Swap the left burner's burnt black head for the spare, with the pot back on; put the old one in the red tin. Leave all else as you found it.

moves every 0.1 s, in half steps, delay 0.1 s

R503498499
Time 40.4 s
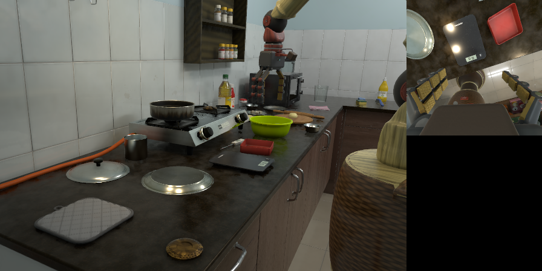C514 R562544552500600500570500571132e613418479

B502497502
B508491508
B516482516
R502498505 B524472524
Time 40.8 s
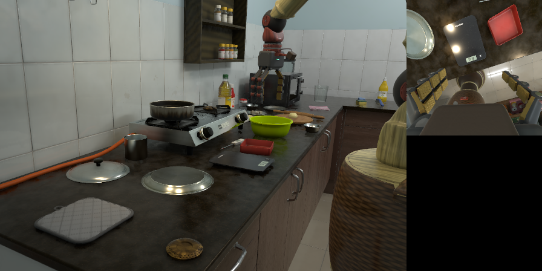C514 R561544553500600501569499572132e613418481

B531464531
B537458537
B541453541
B543450544
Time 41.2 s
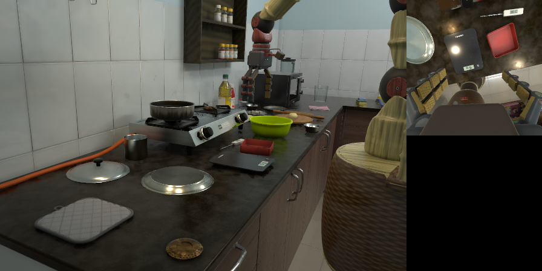C514 R552544566500600500562500578132e610418497

B544450544
B543451543
B540454540
B535459535
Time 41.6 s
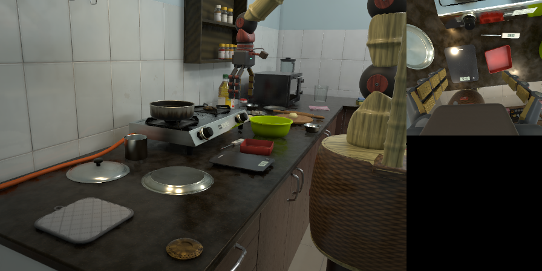C514 R539544581500600500552500585132e605418518

B529467529
B522475522
B514484514
hold
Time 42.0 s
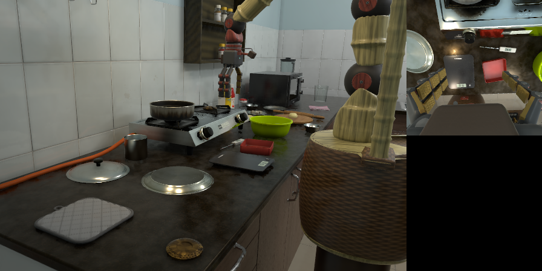C514 R530544589500600500546500589132e600418533

hold
hold
hold
hold
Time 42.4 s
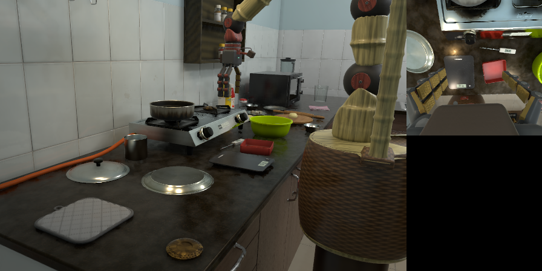C514 R529543589500600501545500589132e600418535

hold
hold
hold
R483496501500492500460
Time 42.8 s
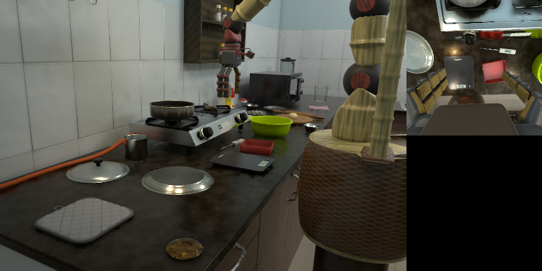C514 R529544590500600500545500589132e599418535

R461496503502484501460
R433498508503474500460
R416498509503466500500
R406496511503462500460
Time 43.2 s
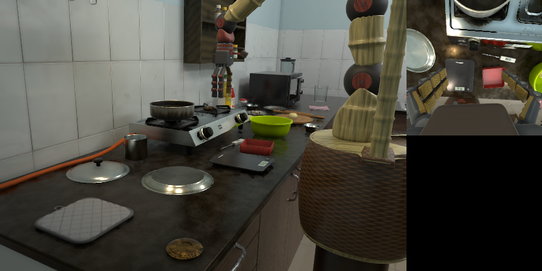C514 R519544591500600501533499594127e594420537

R406494511504462501460
R407494510504462501460
R406494509503462503460
R404494510503462503460
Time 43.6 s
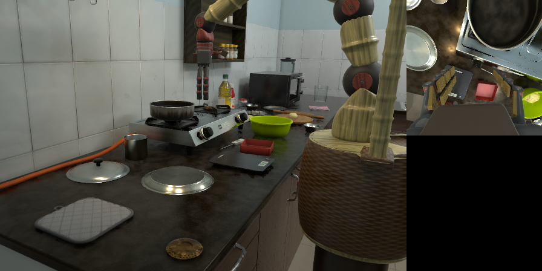C514 R500543593501600504507496600093e582426541

R406496511503462503460
R409496511505464504460
R417496508503466503464
R435494508503472503500
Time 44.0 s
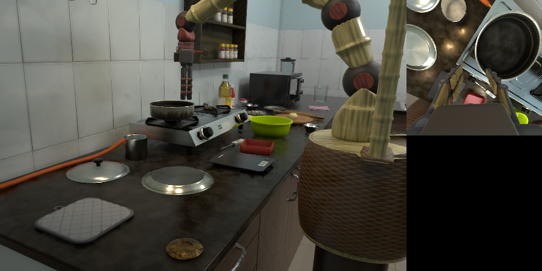C514 R480543595499600506481494598056e569433545

R455494506503480503500
R479496503
hold
R504496501
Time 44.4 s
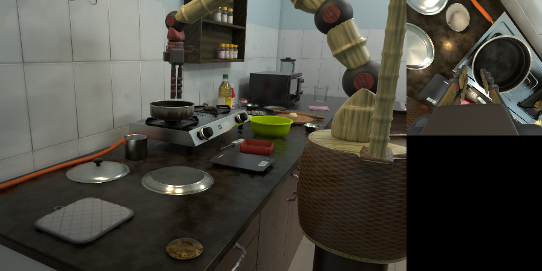C514 R472543596498600507470493595034e563438546

hold
R503498503500500500500
hold
hold
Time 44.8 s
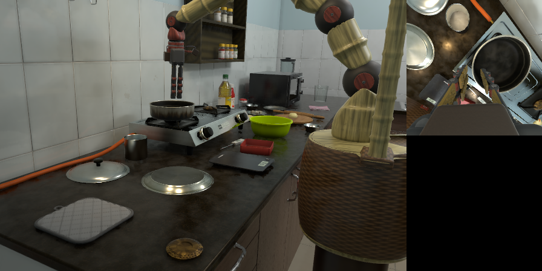C514 R472543596498600507470493595034e563438546

R508520499500500500496
R513546500
R516576500
R511584502
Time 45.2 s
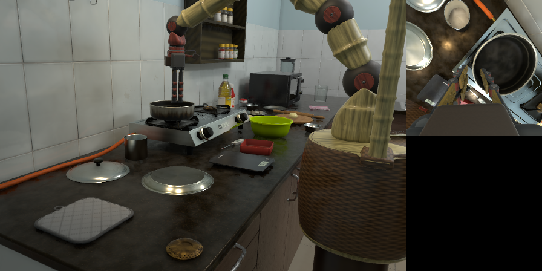C514 R473547596498600507470493595034e562439546

R510574501
R506552500
R504524498
R504508498
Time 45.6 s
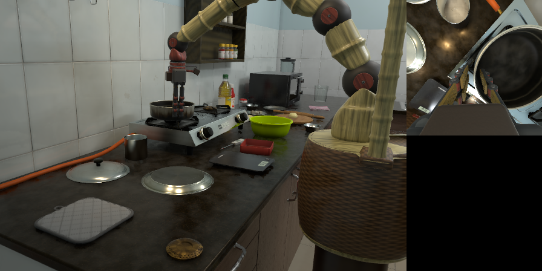C514 R474562596498600507470493595030e559444548

hold
hold
hold
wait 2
R504494501
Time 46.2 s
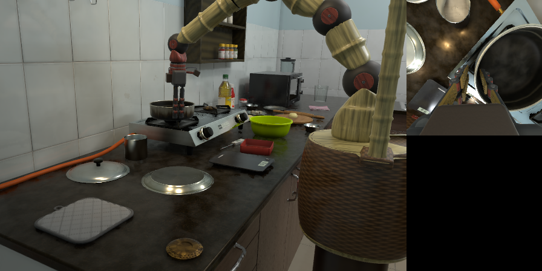C514 R474564596498600507470493595030e558444548

R506492502
hold
hold
R503498500
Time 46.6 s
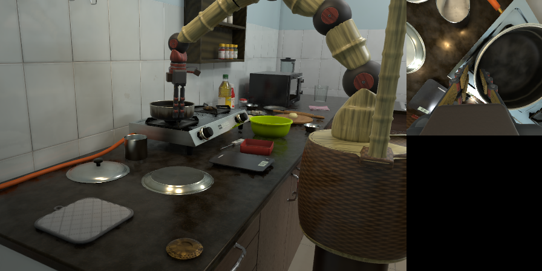C514 R474563596498600507470493595030e559444548

hold
R503498500500500500470
hold
hold
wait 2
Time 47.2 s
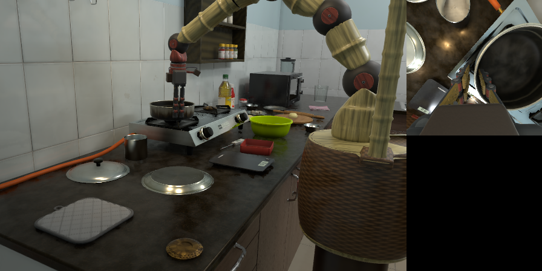C514 R474563596498600507470493595020e559444548

hold
hold
hold
hold
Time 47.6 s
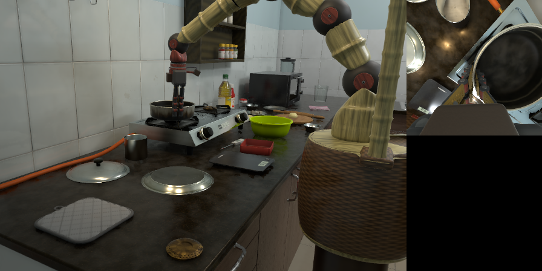C514 R474563596498600507470493595004e559444548

hold
R504484501
R505462504
R511444520
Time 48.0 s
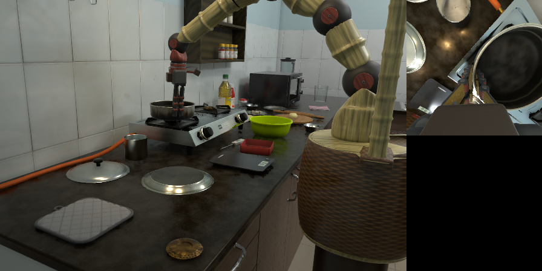C514 R475563596498600507470493595003e559444548

R527444555
R546458584
R555476605
R556488609
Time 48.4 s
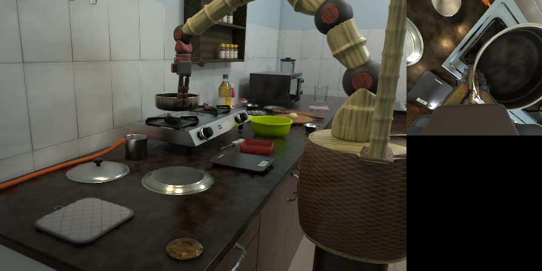C514 R480554607498600505470494595003e563441552

R556496609
R556494606504500501500
R556494606
R556492606
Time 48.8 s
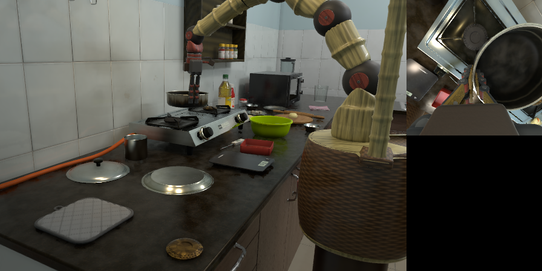C514 R491554629498600505470495595003e567443562

R556494606
R555494605
R555494605
R555494605
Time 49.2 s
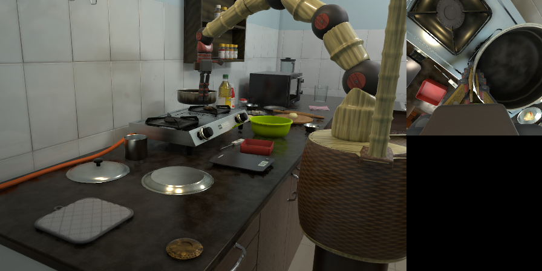C514 R502554651498600505470495595003e571448573

R556494604
R555494602
R553492604
R550504593
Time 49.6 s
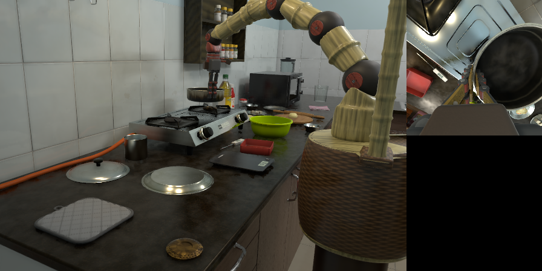C514 R512554670498600505470495595003e574455585

R540522574
R526538546
R510540519
R503530500
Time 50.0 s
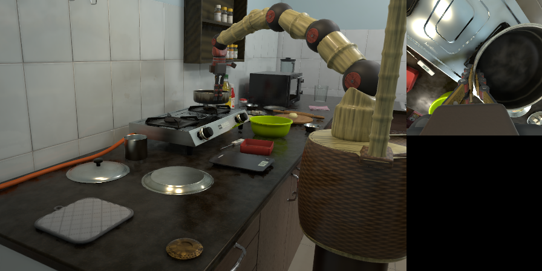C514 R520560687498600505470495595003e576466595

R501512493
hold
R501496496
R501498498502500501500
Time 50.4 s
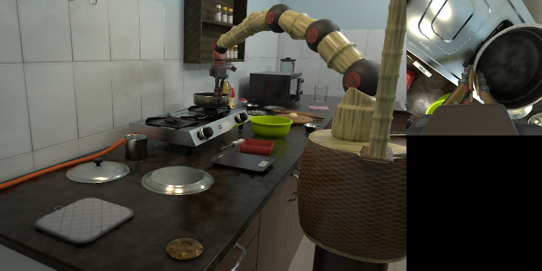C514 R520563687498600506470493595003e576467595

R500496497
R501498496502500501538
hold
R501500496
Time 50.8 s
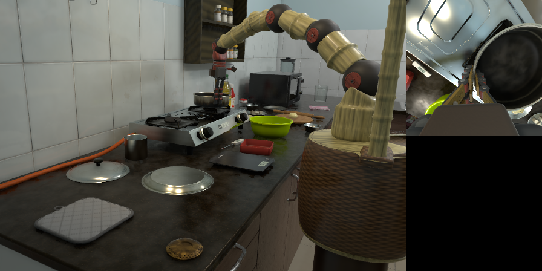C514 R520563687498600507470493595003e576467595

hold
hold
hold
R503492497
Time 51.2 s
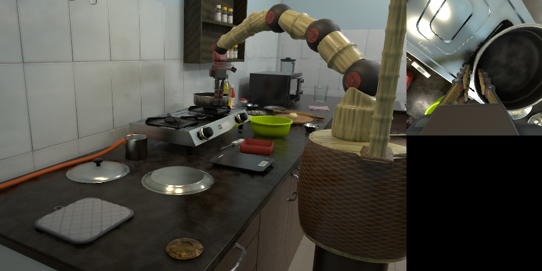C514 R520564687498600507470492595022e576467595

R501474496
R501448496
R498418493500502500500
R496402486500506500500
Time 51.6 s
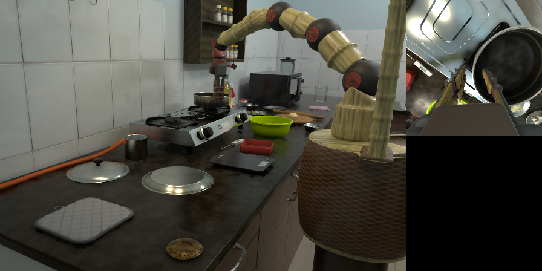C514 R520560687497600507470492595044e577465594

R482422466499518502500
R470462443497530500500
R460492426496538499500
R456498425498540499500
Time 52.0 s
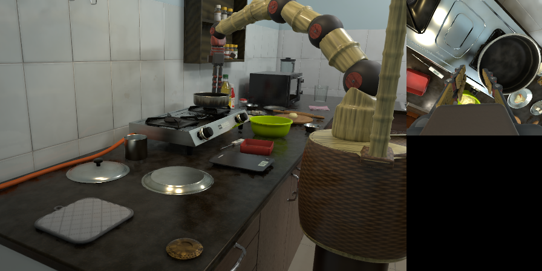C514 R517546681497600507481493598044e576458590

R459500425497540500500
R462502425499538502500
R463504426499538502500
R460506426497538500500
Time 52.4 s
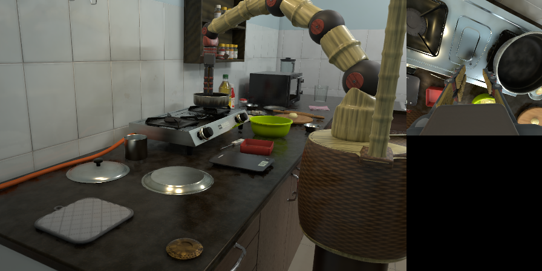C514 R508547667499600506508494599044e573453582

R458508427496540502500
R459512425497540500500
R460512426499540502500
R460510424499538502500
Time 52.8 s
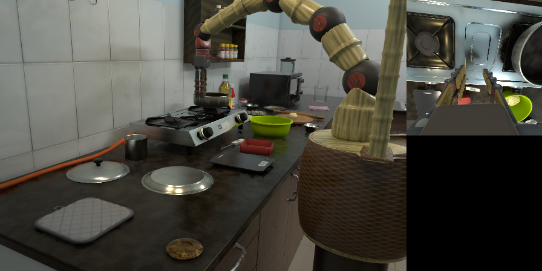C514 R499550651500600505538495592044e569450575

R460510426499538502500
R460514426497538500500
R459512428496540502500
R460512426496540502500
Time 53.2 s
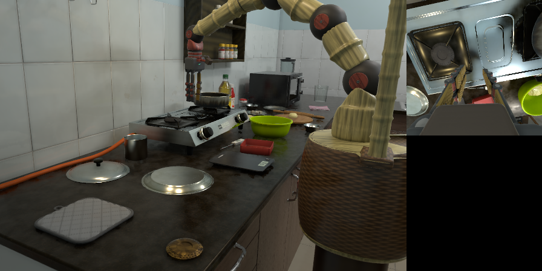C514 R490553636501600504562496579044e566449568

R460512426499540502500
R460512426499538502500
R460512426499538502500
R462512428496538502500
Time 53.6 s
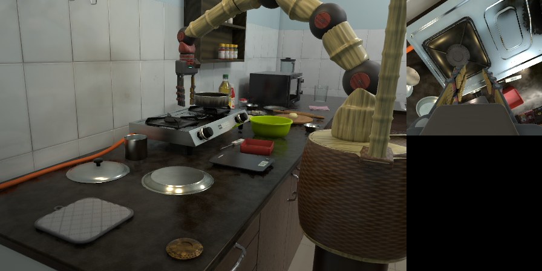C514 R482556622501600503581498559044e562448562

R462512431496538502500
R465510436499536502500
R472508450499528502500
R480504462499520502500
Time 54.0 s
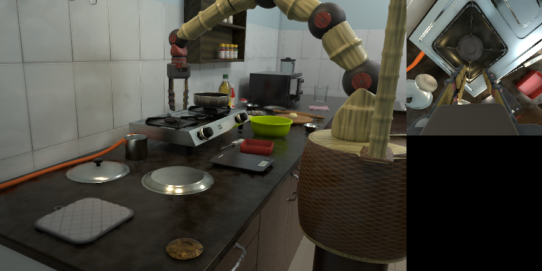C514 R474559609501600501593499536044e557449557

R492500482
R498498493499504502500
hold
hold
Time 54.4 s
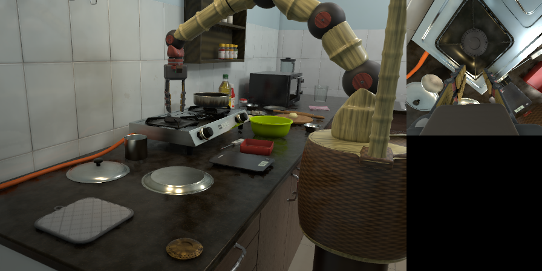C514 R472559605500600501595500530044e556449555

R505512504500500500478
R505530504
R505550504
R503554505
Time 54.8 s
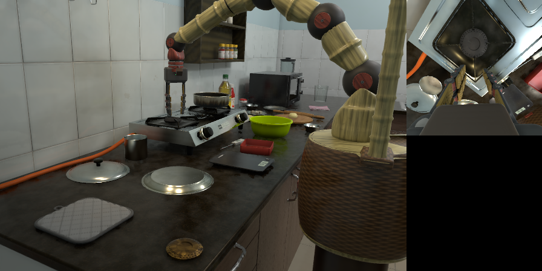C514 R472563606500600500595500530044e555450556

R503548503
R504532501
R504514498
hold
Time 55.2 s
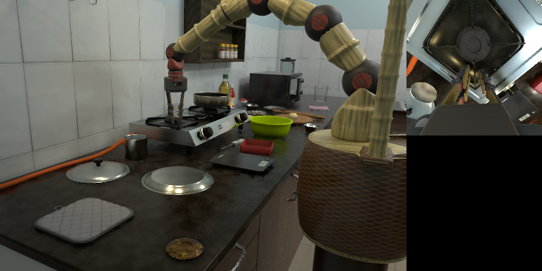C514 R472573606500600500595500530022e553455557

hold
hold
hold
R502498501500500500478
hold
